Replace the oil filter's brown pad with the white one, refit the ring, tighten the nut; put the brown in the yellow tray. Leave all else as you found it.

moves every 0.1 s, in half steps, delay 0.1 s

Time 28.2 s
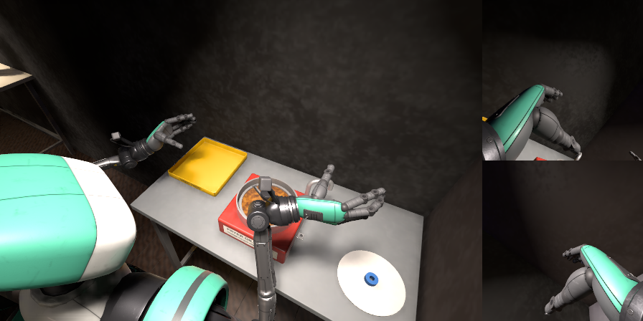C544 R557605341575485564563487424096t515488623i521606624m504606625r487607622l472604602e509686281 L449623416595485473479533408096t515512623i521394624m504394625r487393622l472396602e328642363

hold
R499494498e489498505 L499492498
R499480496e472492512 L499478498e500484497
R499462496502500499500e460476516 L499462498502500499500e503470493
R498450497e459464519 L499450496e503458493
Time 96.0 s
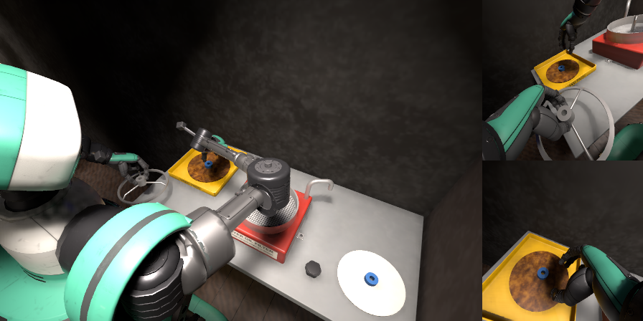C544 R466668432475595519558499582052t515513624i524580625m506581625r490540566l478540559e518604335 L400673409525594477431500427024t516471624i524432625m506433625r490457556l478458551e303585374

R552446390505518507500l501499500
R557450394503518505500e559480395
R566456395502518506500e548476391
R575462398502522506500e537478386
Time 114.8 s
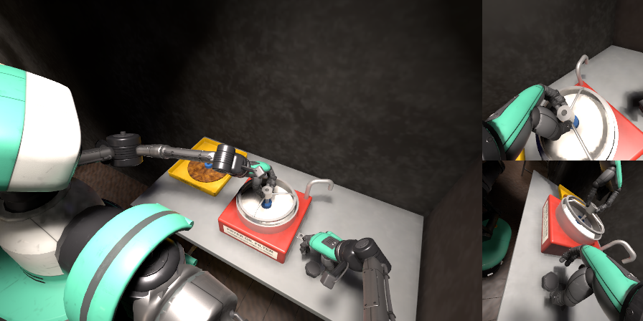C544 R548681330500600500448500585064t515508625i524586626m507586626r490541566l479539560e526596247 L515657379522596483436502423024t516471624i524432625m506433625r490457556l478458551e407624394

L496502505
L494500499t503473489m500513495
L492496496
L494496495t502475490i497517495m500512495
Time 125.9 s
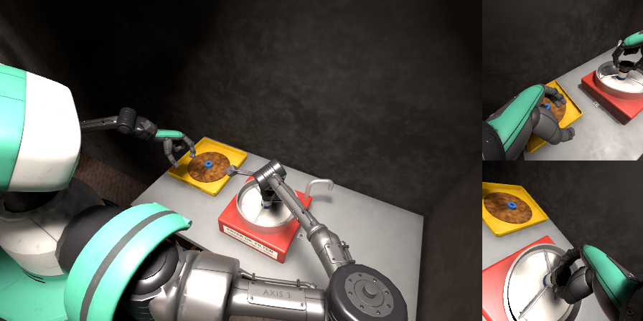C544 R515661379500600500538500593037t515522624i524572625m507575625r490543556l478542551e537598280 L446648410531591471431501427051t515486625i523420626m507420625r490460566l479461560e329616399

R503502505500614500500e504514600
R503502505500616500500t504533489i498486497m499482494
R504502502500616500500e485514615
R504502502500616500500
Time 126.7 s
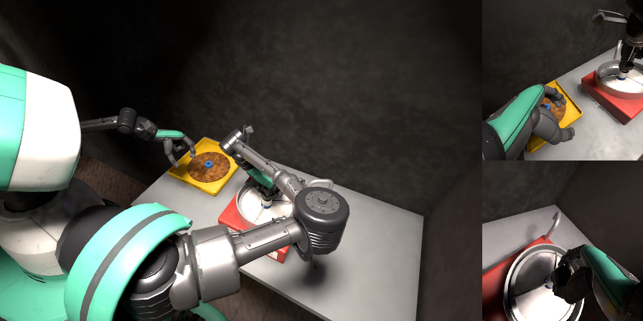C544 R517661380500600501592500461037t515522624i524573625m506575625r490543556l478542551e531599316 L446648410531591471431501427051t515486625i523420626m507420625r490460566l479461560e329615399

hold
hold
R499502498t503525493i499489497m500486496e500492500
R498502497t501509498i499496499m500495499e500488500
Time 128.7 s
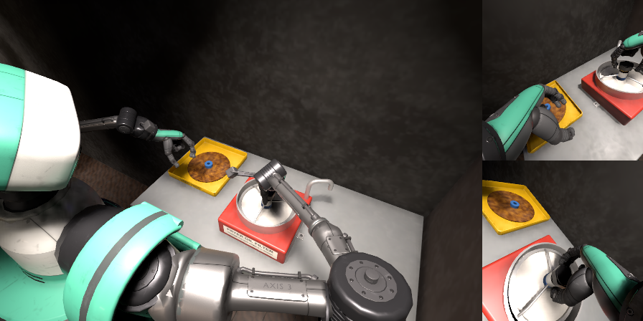C544 R515661379501600499511501599055t515512624i524581625m506582625r490541566l478539559e536592276 L446648409531591471431501427051t515486625i523420626m507420625r490460566l479461560e329615399

R504498499500428503500
R503498500501426502500e504496524
R502498499501422502500
R502498499500418503500
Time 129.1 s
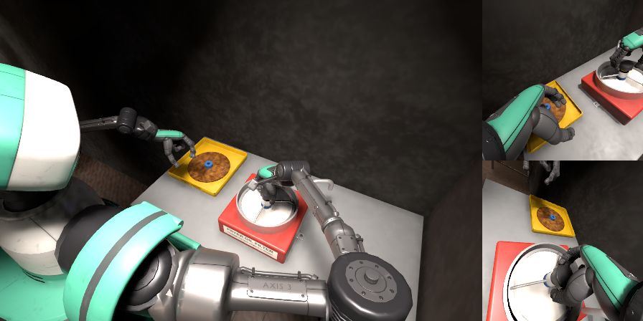C544 R516661379501600499456501590055t515512624i524581625m506582625r490540566l478539559e537592278 L446648410531591471431501427051t515486625i523420626m507420625r490460566l479461560e329615399

R501498502500410503500e504498565
R501498502498400501500
R503498500500392500500
R503500500498390501500e488504601
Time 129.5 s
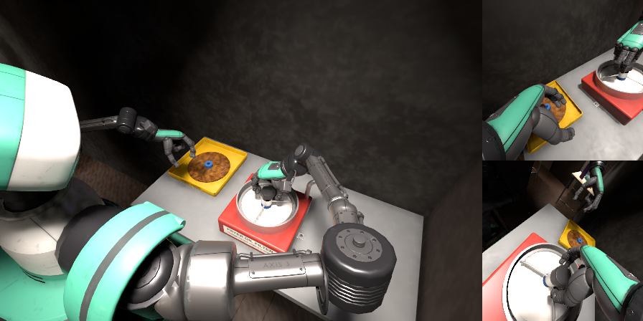C544 R516661379501600500410501543055t515512624i524581625m506582625r490540566l478539559e537592291 L446648410531591472431501427051t515486625i523420626m507420625r490460566l479461560e329615399

R501500502497390500500
R502498503497388500500
R501500502497388500500e468498591
R501500502499390498500
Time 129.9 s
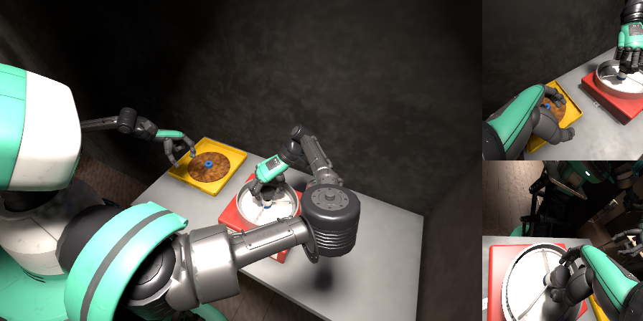C544 R517661379500600501407500462055t515512624i524581625m506582625r490540566l478539559e533593312 L446648410531591471431501427051t515486625i523420626m507420625r490460566l479461560e329615399

R502498503498390497500e469490563
R502498503498390497500
R501498502498406497500t500505500i500495500m500495500e480482534
R500498500498442497500t500511500i500489500m500489500
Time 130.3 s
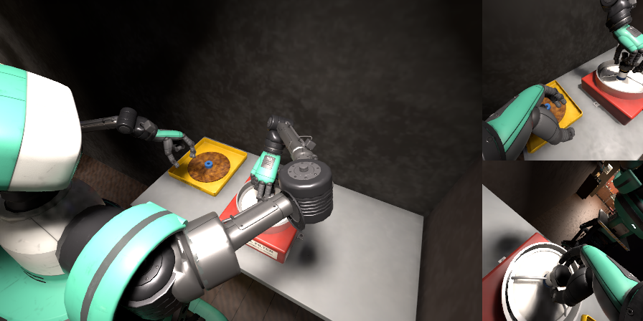C544 R517661379499600501465500406055t515512624i524581625m506582625r490540566l478539559e526592325 L446648410531591471431501427051t515486625i523420626m507420625r490460566l479461560e329616399

R500498500499474498500t500512500i500488500m500488500
R502502499499492498500t500503500i500499500m500499500
R503500500500500497500t501517496i499494498m500494497r500500498l501500499
R501500502500508500500t503534489i498486496m500486494r500500497l501500497
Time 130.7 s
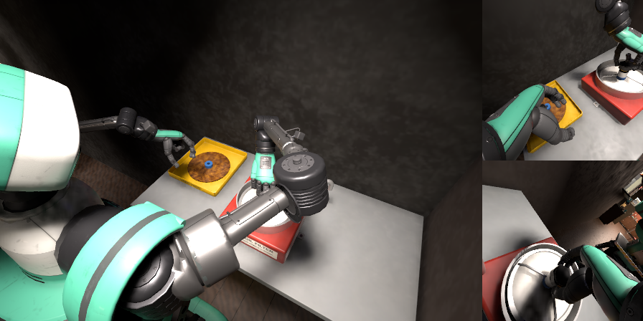C544 R517661379500600500492500400042t515518625i524574626m506575626r490540566l478539559e525590327 L446648409531591471431501427051t515486625i523420626m507420625r490460566l479461560e329615399

R502500499500532500500t505542483i498480494m499480492
R500500497500572500500t505539485r500500497
R499500496500604500500t505542483i497477494m499476492r500500497l501500498e519510465
R498500494502614499500l501501498
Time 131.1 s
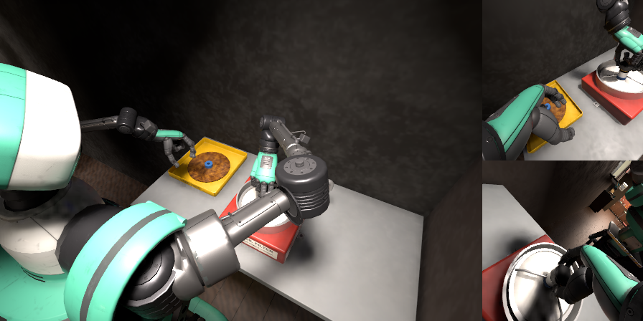C544 R517661380500600500456500410038t515522624i524574625m505575625r490540562l479540556e527592324 L446648410531591471431501427051t515486625i523420626m507420625r490460566l479461560e329615399

R497500495503614500500t505541483m500477492r500500497l500501498
R498500497501614502500t505539485i498479495m500479493l500500498e532502414
R496500498501616502500t504536487i498482496m500482494r500501497l500500498
R496500498501616502500t504534489i498483496m500483495l500501498
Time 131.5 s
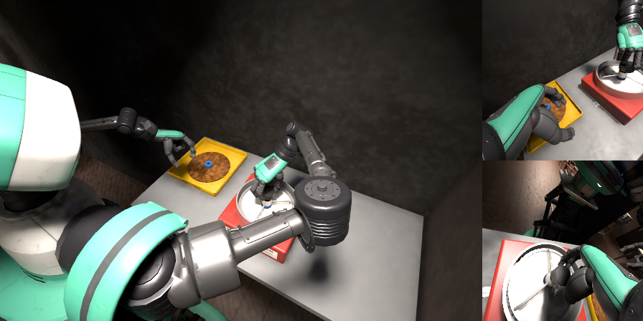C544 R517661379501600499403501475038t515521624i524573625m506574625r490540559l479540554e534593307 L446648410531591471431501427051t515486625i523420626m507420625r490460566l479461560e329616399

R496502498503616500500t503531490i498485496m500484495r500501498l500501498e517496388
R496502498503616500500t503529491i498486496m500485495r500501498
R497502500503610500500t503528492i498486497m500486496l500501499
R497502500503596500500i498487497r499501499e497494429
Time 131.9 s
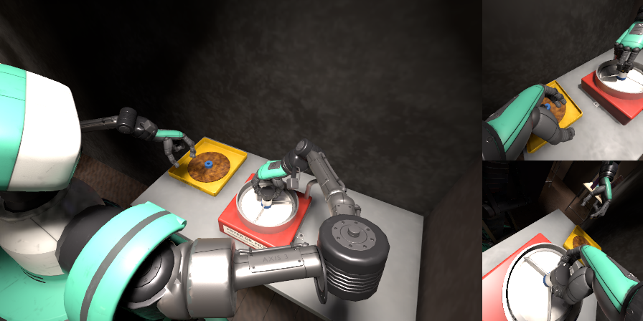C544 R516661379501600499418501557038t514520624i524573625m506574625r490541557l478541551e537592285 L446648410531591471431501427051t515486625i523420626m507420625r490460566l479461560e329615399

R497502500502586499500t504530491i498485497m500485495r499502499
R498502501500580500500t505531491m500484495
R498502501502576499500t505532489i498484496m500483494
R497502500502576499500t505534489e496508481
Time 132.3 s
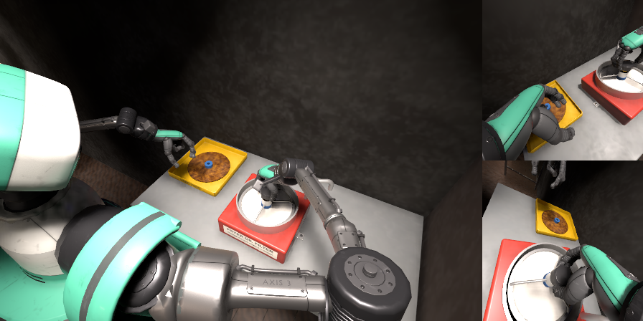C544 R516661379500600499462501592038t514520624i524573625m506574625r490543556l478542551e537591278 L446648410531591471431501427051t515486625i523420626m507420625r490460566l479461560e329615399

R498502501502576499500
R498502501502580499500i498483496
R500500503502582499500
R500500503500592500500
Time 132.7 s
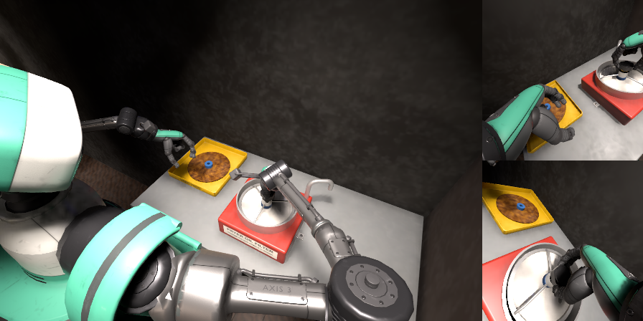C544 R516661379500600500526500597038t514521624i524573625m506574625r490543556l478542551e537592278 L446648410531591471431501427051t515486625i523420626m507420625r490460566l479461560e329616399

R500500503500606500500
R501500504500614497500
R501500504500616497500e492496621
R502500503499614498500
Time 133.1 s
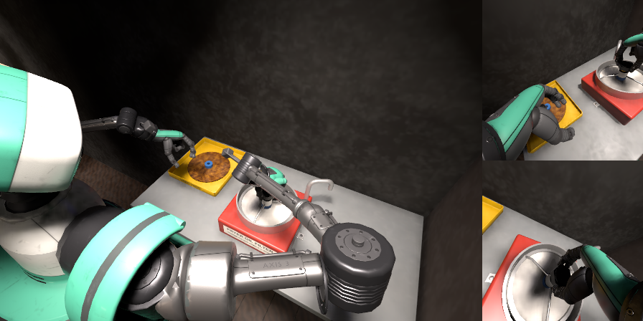C544 R516661380499600500587501549038t514520624i524572625m506574625r490543556l478542551e536592298 L446648409531591471431501427051t515486625i523420626m507420625r490460566l479461560e329616399

R502500503499614498500
R501500502499616498500t505533489i498485496m499484495e472512593
R501502502498614501500e468486583
R501500502497580500500e474474560
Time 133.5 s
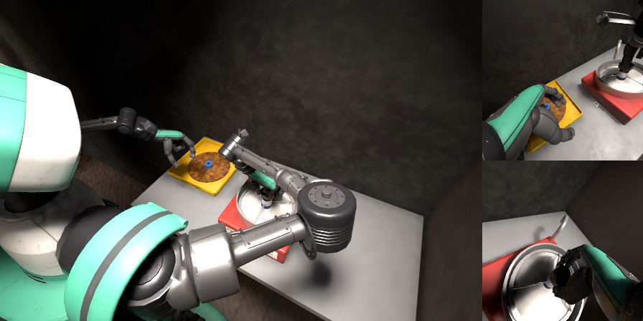C544 R516661380500600501597500476038t514520624i524572625m506574625r490543556l478542551e532594314 L446648410531591471431501427051t515486625i523420626m507420625r490460566l479461560e329616399

R500500500499534498500
hold
R500500500
Rt505530491m500484495
